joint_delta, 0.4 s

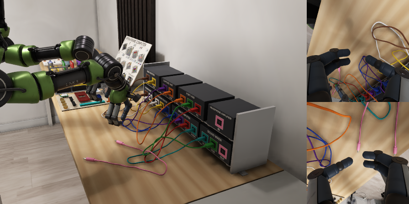R joints -18 -16 110 18 -58 154, 394 -85 869, -2 3 -100, -77 -64 0, 21, tips 0 -19 129, 12 18 130, -12 18 131. L joints -31 -16 114 -34 -77 -118, 383 110 896, 2 -3 -100, 87 49 0, 32, tips 0 25 130, 12 -24 131, -12 -24 131. Torso joints 736. Base. Camera 113 -978 1305, 39 85 -36, 91 -42 0

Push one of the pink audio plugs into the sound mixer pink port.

R473489468407585653500t500500500i500500500m500500500 L500500500500500500501t500500500i500500500m500500500 B500500500
